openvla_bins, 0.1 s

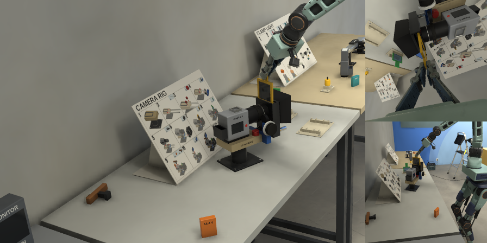R 287 -165 1854, -26 53 81, -86 26 -45, 5. Base. Camera 870, -10 -92 -38

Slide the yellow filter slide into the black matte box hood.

128 130 128 128 128 128 0 128 128 128
